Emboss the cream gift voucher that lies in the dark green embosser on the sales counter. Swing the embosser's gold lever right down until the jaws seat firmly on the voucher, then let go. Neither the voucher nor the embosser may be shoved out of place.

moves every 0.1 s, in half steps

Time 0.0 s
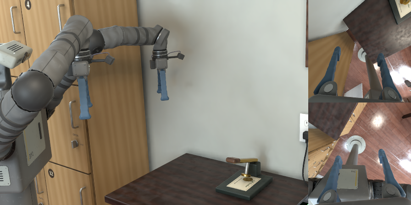C515 R440596591500600500511500401124e423559514 L501618717500600500511500401124e439548662

L500500500500500500460
L512504484500504498460
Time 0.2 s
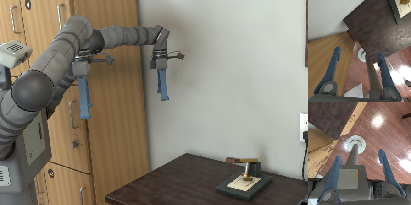C515 R440596591500600500511500401124e423559514 L501618717500600500511500401124e439548662

L531512463498508494460
L556520433498514490500
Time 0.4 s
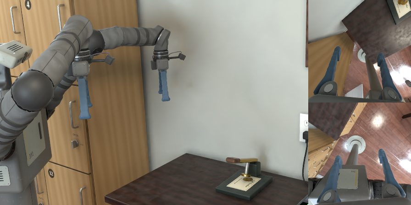C515 R440596591500600500511500401124e423559514 L504619715501600499509499400123e439548661

L576528410496520486500e509522464
L587534398496524482460e509524460
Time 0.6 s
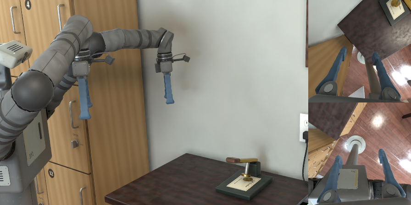C515 R440596591500600500511500401124e423559514 L510621708505600498503498400077e440550659

L593538390497524480460e511526460
L593540388497524480460e511528464
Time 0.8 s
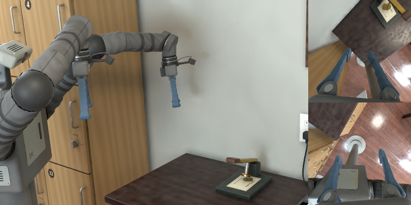C515 R440596591500600500511500401124e423559514 L517624700510599497497498400046e441552656

L595542386497526480460e513528472
L593544388495526480464e512524482
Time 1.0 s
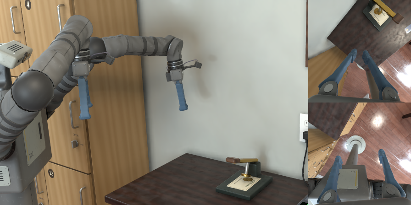C515 R440596591500600500511500401124e423559514 L524628691514599496490497401012e442554653

L593546388495526480500e516526486
L593546388495526480500e520534485
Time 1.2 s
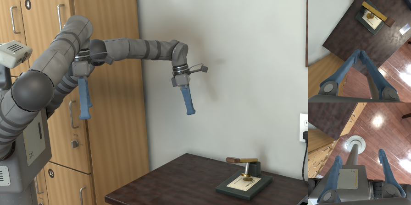C515 R440596591500600500511500401124e423559514 L531631682518598493483496402000e443557652

L593548388495526480500e524540483
L593550388495524480500e528548483
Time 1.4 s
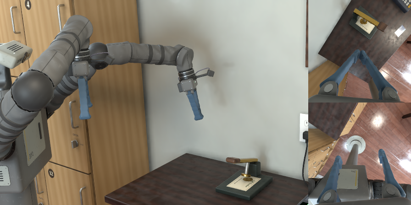C515 R440596591500600500511500401124e423559514 L538635674523597491476496403000e445560651

L593552390495524480500e531558481
L591554390497524478500
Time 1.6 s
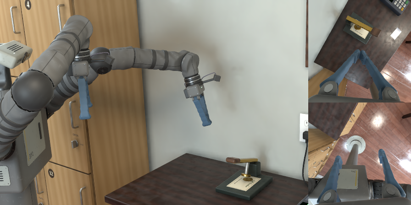C515 R440596591500600500511500401124e423559514 L545639666527596488470496405000e448564650

L591556390497526478500
L589556394497526480500
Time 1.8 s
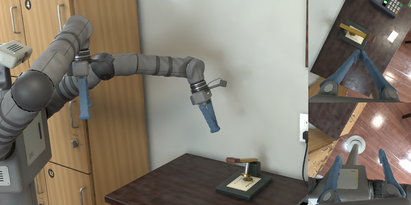C515 R440596591500600500511500401124e423559514 L552643657531594486463498407000e450569648

L585554400495524480500
L572548414494520482500e534578497
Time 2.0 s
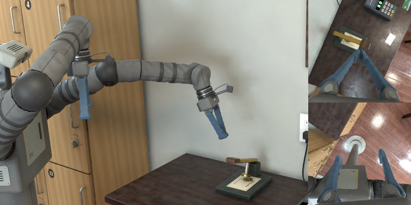C515 R440596591500600500511500401124e423559514 L557646651533593483458498409000e454575649

L560540428496516484500e528570497
L541528449498512488500e520554497
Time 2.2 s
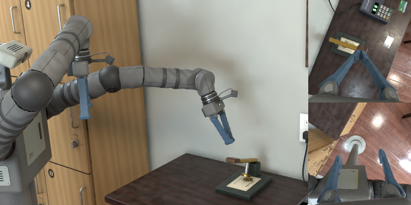C515 R440596591500600500511500401124e423559514 L563650644536591480453499412000e456581648

hold
L512508486498504496500
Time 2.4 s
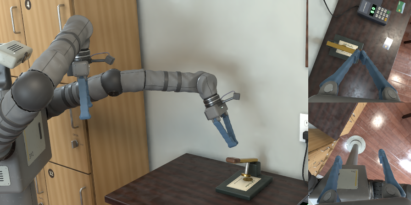C515 R440596591500600500511500401124e423559514 L565652642537590479452500413000e457585648

L504502496
hold
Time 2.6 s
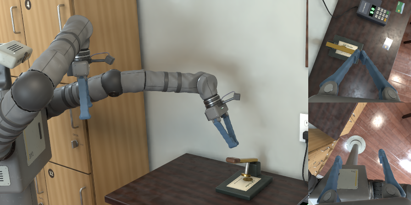C515 R440596591500600500511500401124e423559514 L565652641538590479451500413000e458585648

hold
L500502500
L502522502
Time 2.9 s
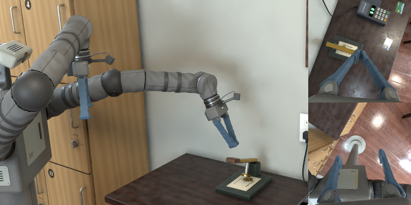C515 R440596591500600500511500401124e423559514 L565652641538590479451500413000e458585648

L504544502
L504558502
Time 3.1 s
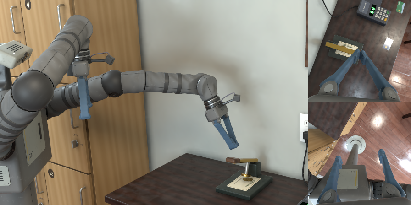C515 R440596591500600500511500401124e423559514 L565654641538590479451500413000e458586648

L504560500
L498558496
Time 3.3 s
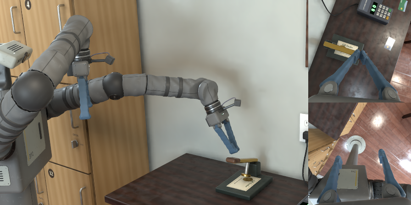C515 R440596591500600500511500401124e423559514 L566659642538590479451500413000e459589648

L492554490
L488552486
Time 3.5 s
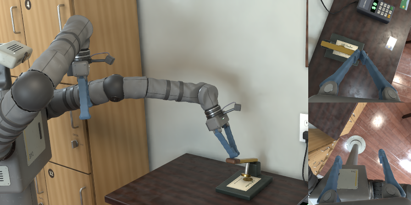C515 R440596591500600500511500401124e423559514 L566662641538590478451500413000e459590648

L488554486
L488552486
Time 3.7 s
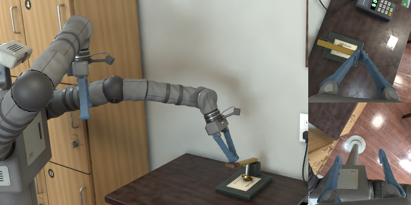C515 R440596591500600500511500401124e423559514 L565666640538590479451500413000e458591646

L490550488
L492544490
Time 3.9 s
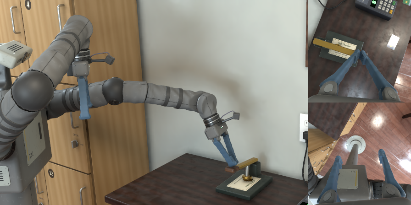C515 R440596591500600500511500401124e423559514 L564671639538590479451500413000e458592645

L492540492
L494538492
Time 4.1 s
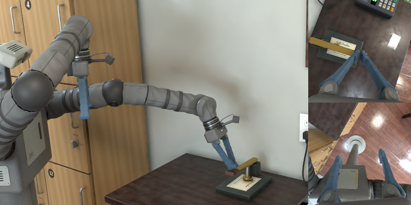C515 R440596591500600500511500401124e423559514 L564674639538590479451500413000e458594644

L496536494
L498536496
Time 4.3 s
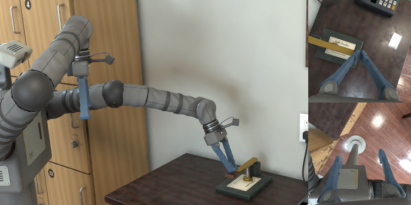C515 R440596591500600500511500401124e423559514 L563676638538590479451500413000e458595644

L498536498e506512506
L498538498
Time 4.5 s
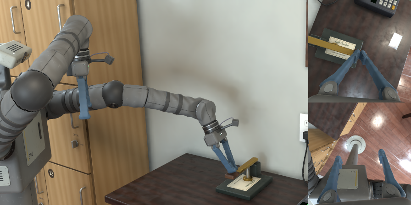C515 R439596591500600500511500401124e423559514 L563676638539590479451501413000e458595644

hold
hold
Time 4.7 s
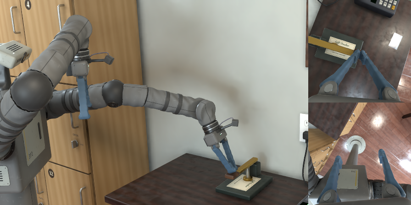C515 R439596591500600500511500401124e423559514 L563676638539590479451501413000e458594644

hold
hold
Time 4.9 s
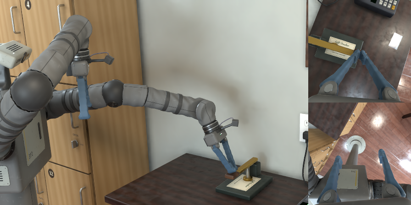C515 R439596591500600500511500401124e423559514 L563676638539590479451501413000e458594644

L500512498
L500488500
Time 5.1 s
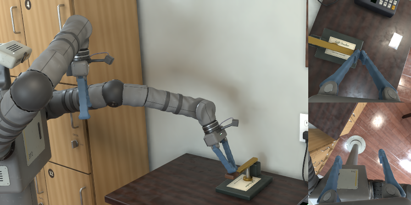C515 R439596591500600500511500401124e423559514 L563676638539590479451501413000e458594644

L504462504
L510434510
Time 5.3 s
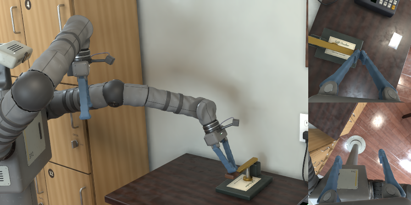C515 R440596591500600500511500401124e423559514 L563675638538590479451500413000e458594644

L516410516
L517402522500500500540
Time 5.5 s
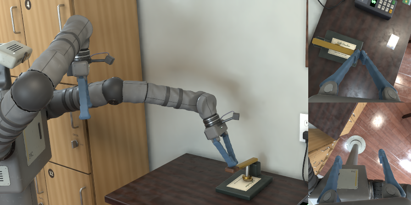C515 R440596591500600500511500401124e423559514 L564670639538590479451500413000e458591645

L507392528500500500540
L489384536500500500540e484432512
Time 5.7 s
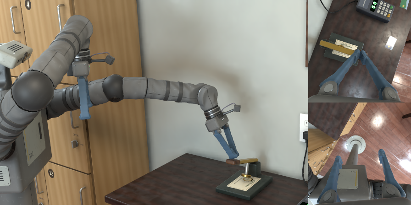C515 R440596591500600500511500401124e423559514 L565661641538590479451500413000e458589647

L467390549500500500540e468412499
L448400563500500500540e458402495
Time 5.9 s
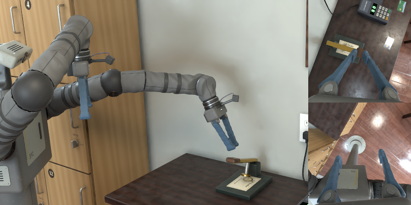C515 R440596591500600500511500401124e423559514 L564652644538590479451500413031e456583648

L438424572500500500540e454404497
L438446572500500500540e458410509
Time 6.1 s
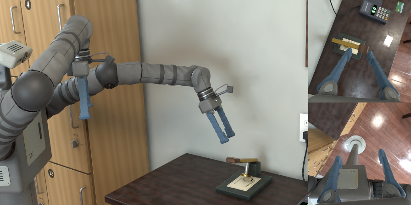C515 R440596591500600500511500401124e423559514 L559645650539590478451500413062e453575647

L453468553500500502540e470434513
L471486531500500502538
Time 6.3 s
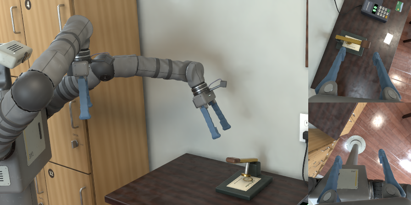C515 R440596591500600500511500401124e423559514 L555642655539589478451500413102e450569648

L488496512
hold
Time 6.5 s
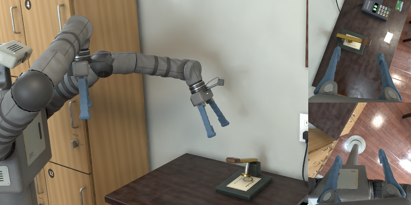C515 R440596591500600500511500401124e423559514 L553641656538590478451500413124e449567649

hold
hold
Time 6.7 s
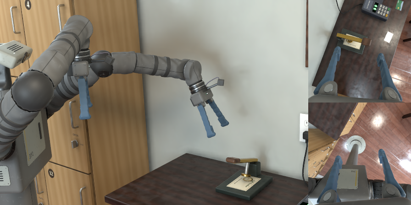C515 R440596591500600500511500401124e423559514 L553641656538590478451500413124e449567649

L500500500
hold
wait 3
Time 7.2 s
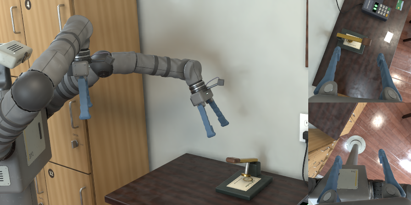C515 R440596591500600500511500401124e423559514 L553641656538590478451500413124e449567649

hold
hold
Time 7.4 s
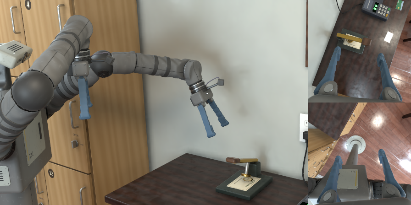C515 R440596591500600500511500401124e423559514 L553641656538590478451500413124e449567649

hold
hold
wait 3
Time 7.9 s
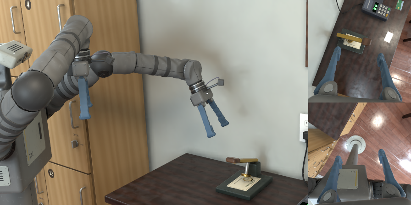C515 R440596591500600500511500401124e423559514 L553641656538590478451500413124e449567649

done
